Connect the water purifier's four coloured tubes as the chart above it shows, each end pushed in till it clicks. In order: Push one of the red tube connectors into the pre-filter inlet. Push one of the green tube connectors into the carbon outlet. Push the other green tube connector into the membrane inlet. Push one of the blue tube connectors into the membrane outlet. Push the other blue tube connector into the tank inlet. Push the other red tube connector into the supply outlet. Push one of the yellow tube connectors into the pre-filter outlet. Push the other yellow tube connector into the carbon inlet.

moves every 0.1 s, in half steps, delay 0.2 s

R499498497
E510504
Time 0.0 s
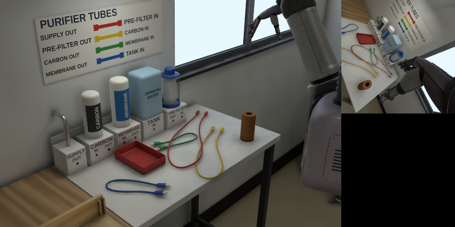C525 R585586594500600500408500539081t513490603i518589604m503590605r489590602e586547517

E535515
E563527
E581535
E577533
E552522
hold
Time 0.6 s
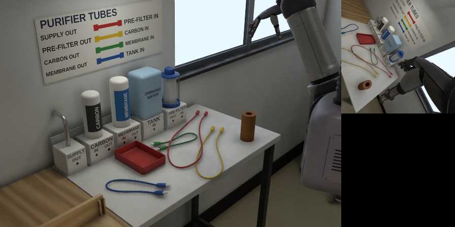C525 R585586594500600500408500539081t513490603i518589604m503590605r489590602e586547517

hold
hold
hold
hold
hold
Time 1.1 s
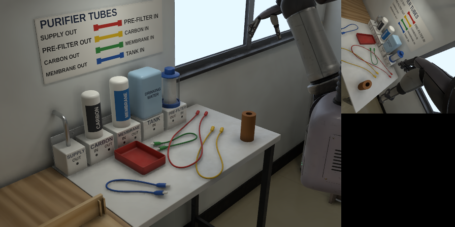C525 R585586594500600500408500539081t513490603i518589604m503590605r489590602e586547517

R500500497
R500508497e501510501
R500524497e501526501
R500542497e500542500
R499558499e499552501
R499562499e499554501
R499560499e499554501
R500552497e500552500
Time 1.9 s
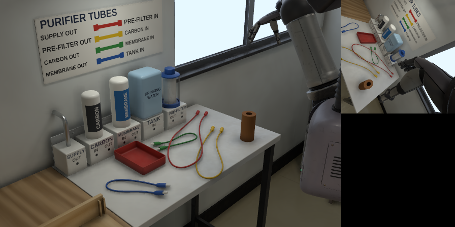C525 R585592594500600500408500539081t513490603i518589604m503590605r489590602e586552517

R500550497e500552500
R500548497e500552500
R500548497e501552501
R500540497e503552500
R500526497e503540500
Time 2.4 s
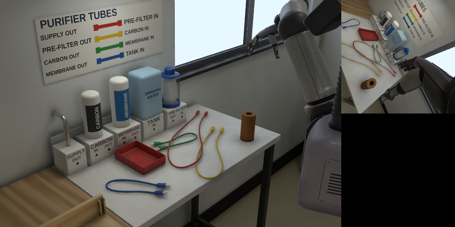C525 R585604594500600500408500539081t513490603i518589604m503590605r489590602e586563517

hold
hold
hold
hold
B502500499
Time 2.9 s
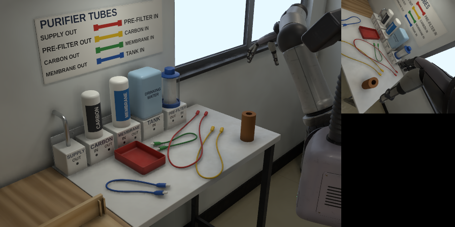C525 R585609594500600500408500539081t513490603i518589604m503590605r489590602e586570517

B512500495
B527499488
R490500501 B543498482
B553497477
B558497475
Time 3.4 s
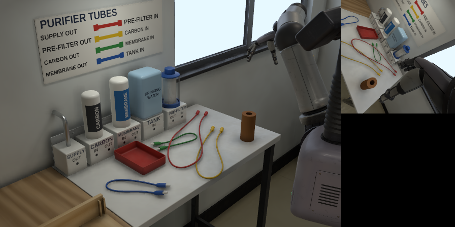C525 R585609595499600500409499541081t513490603i518589604m503590605r489590602e583570519

B558497475
B552497478
B541498483
R504498495 B525499489
hold
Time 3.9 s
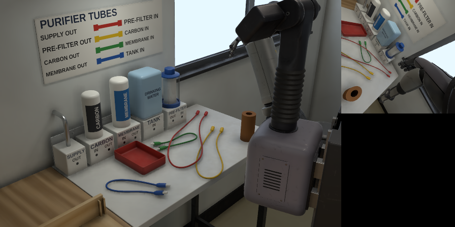C525 R571610611500600500412500548081t513490603i518589604m503590605r489590602e564570534

hold
hold
hold
hold
hold
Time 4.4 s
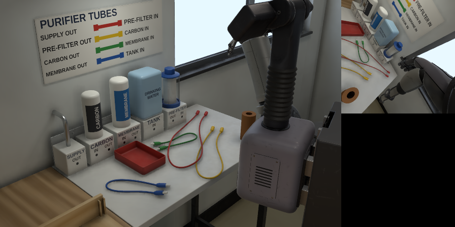C525 R570609614500600500413500550081t513490603i518589604m503590605r489590602e561570538

hold
hold
hold
Ri499500500m500492500r500497501
Ri497500500m500471494r500480499
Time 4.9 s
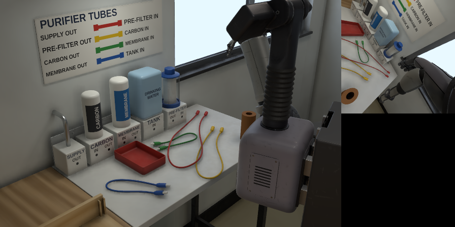C525 R569609614500600500413500550081t513490603i518589604m503590605r489590602e560570538

Ri496500500m501453476r501451484
Ri496500500m502457463r502448462
Rm502475466r502465457
hold
Rm500498493r500500486
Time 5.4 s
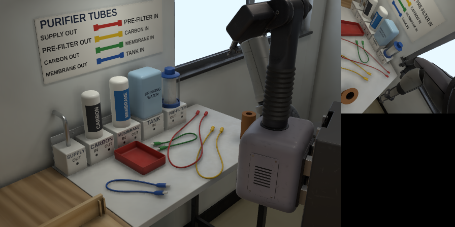C525 R569609614500600500413500550065t513490603i514589604m504545585r490545589e560570538

Rm500499495r500500494
R500494497t500505501i500494501
R500478497t500512501i500488501
R503456493t500512501i500488501
R515432481t500513500i500492499
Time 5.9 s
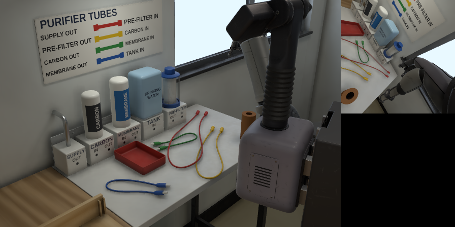C525 R569609614500600500413500550056t513492604i513584606m505537563r491534556e560570538

R529412467t500512500i500493499
R545398451t500512500i500490500e536480478
R556394440t500512500i500488500e540478476
R559400437t500505500i500495500e542480477
R555412442t500497500e542484480
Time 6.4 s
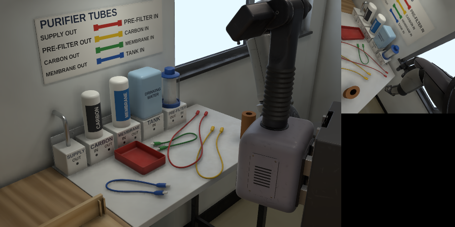C525 R574594609500600500413500550029t513511605i513568606m505536562r491533556e565567535

R546430453t500502500i500498500
R536448462t500505499i500493499
R520468478t501519496i502480495m500500498r500500498
Rt500502500i500499500m500501500r500501500
R499494494m500500501
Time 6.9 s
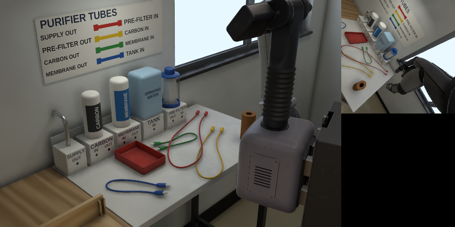C525 R584578599500600500413500550019t513517604i513560605m505536562r491533556e573564531

Rr500500501
hold
Rt500499500
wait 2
R497498497
hold
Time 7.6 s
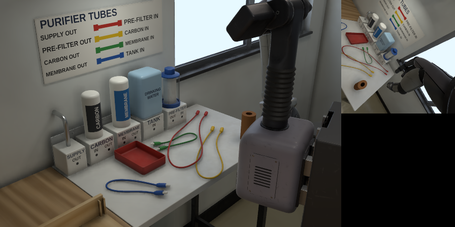C525 R584577598500600500413500550018t513518604i513561605m505536563r491534556e574564530

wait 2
R496504505
R493520518498498496500
R488544537496498492500e498510524
R482570557494496488500e498514534
R475598575494494485500e500520544
R467624589495490481500e499528556
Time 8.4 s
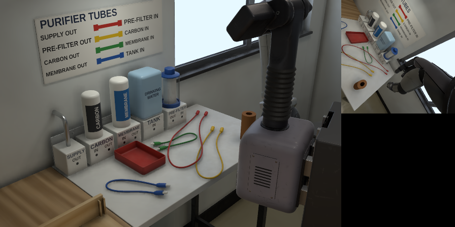C525 R584579599501600500413501549018t513518604i513561605m505536563r491534556e574564532

R460650597496486479500e498538563
R453672599499482476500e499546568
R446690595502478476500e500552572
R437704590506474477500e502560574
R430710583509470479500e505566573
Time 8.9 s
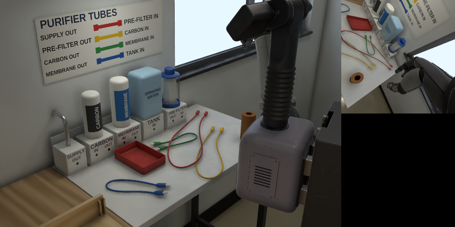C525 R578606618515599495411515542018t513518604i513561605m505536563r491534556e573571543

R424710572515468484500e509572572
R416702563520466488500e513576567
R409688552527466496500e516578562
R402668544532468502500e522578556
R402642539535470508500e525578549
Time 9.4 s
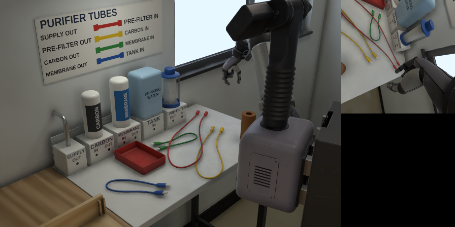C525 R565648636529596506407527525018t513518604i513561605m505536563r491534556e574584558

R404616536540474511500e528574541
R410586535541480516500e532570534
R418560534543486520500e534562528
R430536533542490521500e532558524
R441516532539494521500e530550517
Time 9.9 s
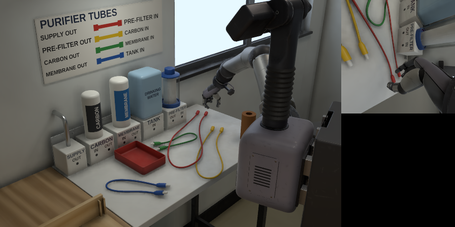C525 R545678646522592533403520511018t513518604i513561605m505536563r491534556e579600568

R455502530535496518500e528544513
R467494525529500515500
R479492519524500512500
R486492511515502510500
hold
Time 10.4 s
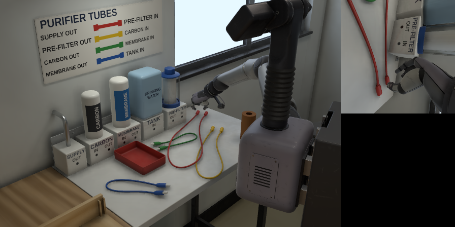C525 R533682654509582557401505510018t513518604i513561605m505536563r491534556e584609571

R497496500503500503500
hold
hold
hold
hold
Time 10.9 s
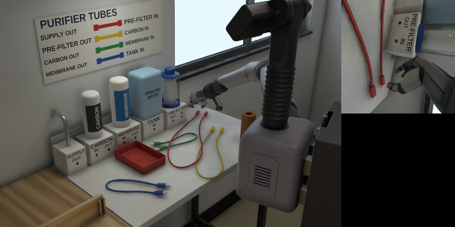C525 R531681656506578562401500510018t513518604i513561605m505536563r491534556e586611572

hold
hold
R503496497
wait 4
R501510506
R501522514501502498500
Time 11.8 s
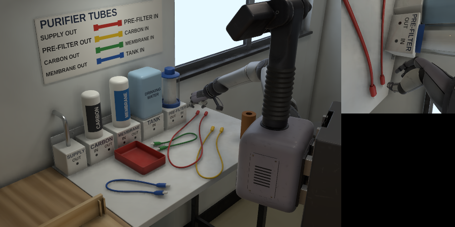C525 R532681656506578562401500510018t513518604i513561605m505536563r491534556e586611572

R504536524
R504540527503502500500
R507540523
R508536519
R506528515
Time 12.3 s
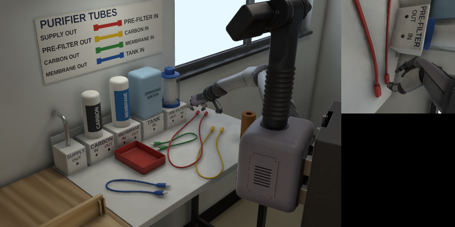C525 R532687660507578562401500511018t513518604i513561605m505536563r491534556e584617573

R502520510
R500512503
hold
hold
hold
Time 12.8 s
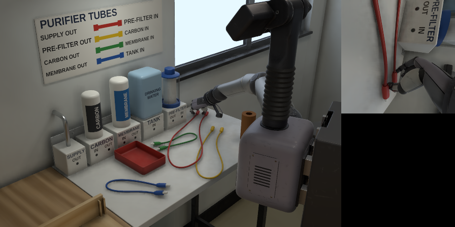C525 R533692663507578563401500511018t513518604i513561605m505536563r491534556e582625574

hold
Ri499500500
Rt500505500i500495500
hold
Ri500495500
Rt500504500i500494500
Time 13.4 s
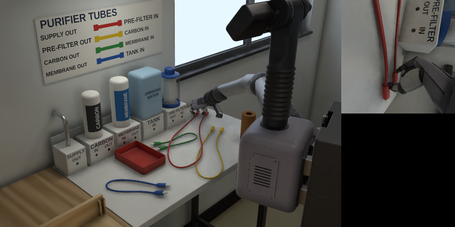C525 R533692663507577563401500511018t512518604i513560605m505536563r491534556e582625574

Rt500504500i500494500
Ri500494500
Rt500504500i501493500
Rt500504500i501493500
Rt500504500
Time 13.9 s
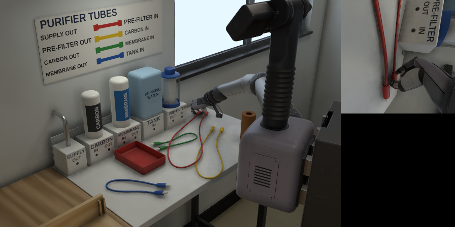C525 R533692663507577563401500511007t513525604i513553606m505536563r491534556e582625574

Rt501508498i502489496m500500499r500500499
Rt502517493i504481491m500500497r500500497
Rt503525489i505474486
Rt503522490i503478489m500500497
Rt505524489i500478488m500500497r500500498
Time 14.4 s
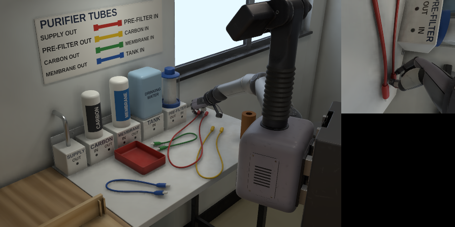C525 R533692663507577563401499512003t512527604i517548606m505536561r491534554e582625574

Rt508524490i502478489r500500498
Rt508523491i503481491m500500497r500500498
Rt507520493i503483493r500500498
Rt505514496i501490496m500500497r500501498
Rt504516495i501488495r500501498
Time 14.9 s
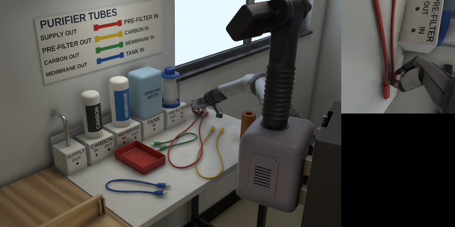C525 R533692663507577563401500511003t511526604i514547605m505537558r491534551e582625574

Rt504518493i502485493m500500498r500501498
Rt503512497i502491497m500500498r500501498
R500496497t503514495i502488495m500501498
R501486498t502517494i500485494r500501499
R507470501500496500500t503519493i502483493
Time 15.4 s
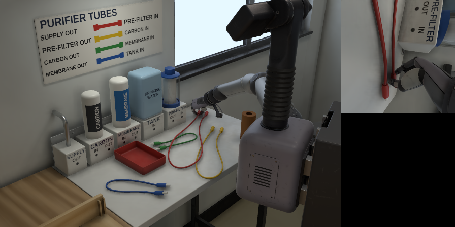C525 R533692663507577563401500512003t514526604i516548605m505537554r491535548e582625574

R526456503503486500500t502512496i501490496r500501499
R547450502504474498500i501490497
R570452500504462498500t502511497i497489496
R579456492504452498500i500489496
R577460478506444499500t502513496i502486495
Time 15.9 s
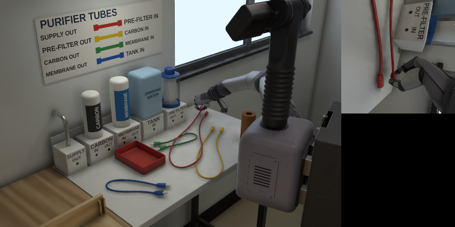C525 R536687663504577564400500505004t514527604i515549606m505538553r491536547e586623574

R568464460506440499500t502516494i503484493
R548470444504436498500t501518493i503482492
R530478429500436497500t501520492i503479491
R502486412497438495500t501522491i503477489
R480496394496442492500t502523490i503476488
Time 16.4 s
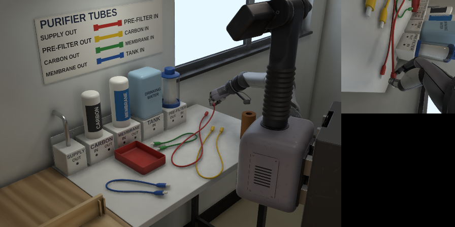C525 R550679657477575562407502463003t515527604i515549606m505538553r491537546e599625572

R456504382499454489500
R438510380504468485500
R422512393509482486500
R413516414511490486500t501516494i503483493
R413520442511496486500t500509497i502489496
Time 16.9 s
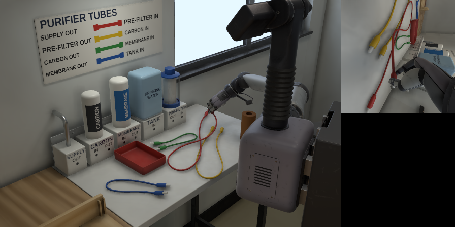C525 R543679636463577551425508434003t515528604i513549605m505538553r491537546e610632567

R416524468510498488500
R424524492508500491500t500511496i502488495
R435520507505500494500t501515495i502486494
R452512515t502518494i503484494
R466506516504500498500t503520492i503482492
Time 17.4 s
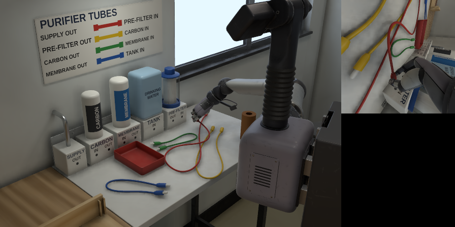C525 R528683627468577556428518433004t514526604i513548605m505538553r491537546e608629568

R480500512503500500500t502513496i502489496
Rt502511497i499489496
Rt503510497
Ri500489496
R500498497
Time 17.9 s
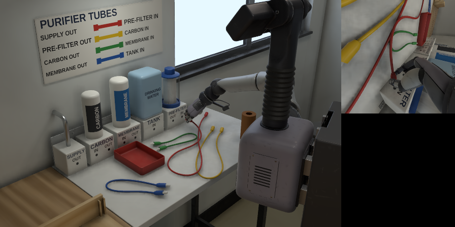C525 R521685630469576557428521433004t513527604i514549606m505538553r491537546e598622572

hold
hold
R497500500
R492502504
R488502506
R487502507
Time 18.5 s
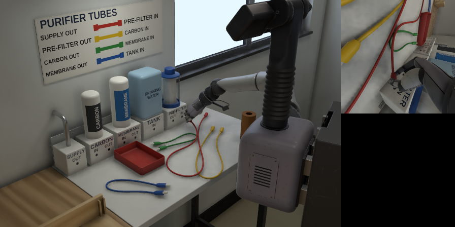C525 R520685631469576557428521434004t514527604i513549605m505538553r491537546e597622572

R489502507
R489498507
R489498507
R489498507
R492498504
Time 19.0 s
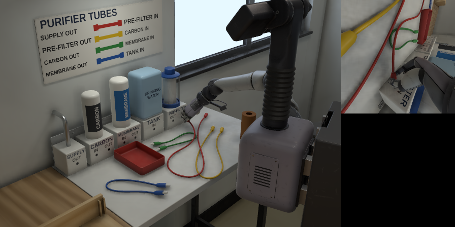C525 R518686632469576557428521434004t514527604i513549605m505538553r491537546e593621573

hold
Rt500512496i502488495
Rt500515495i502485494
Rt501517494i503483493
Rt501519493i504481492
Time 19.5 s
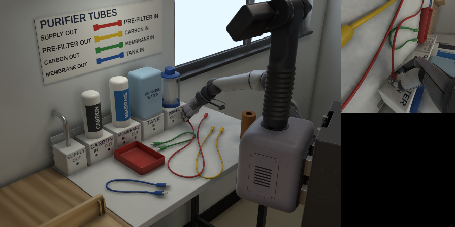C525 R517686633469576557428521433004t514527604i513549605m505538553r491537546e591621573

Rt501522491i504479490
Rt502524490i505477489
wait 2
R499496502t502528486i506472484
R502496504t502530485i506470483
R501494506i507469483
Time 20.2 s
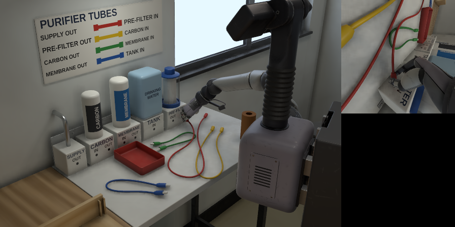C525 R517686633469576557428521433003t514528604i513549605m505538553r491537546e591621573

R501494508
R497494510
R493494515
R488496518
R486496520
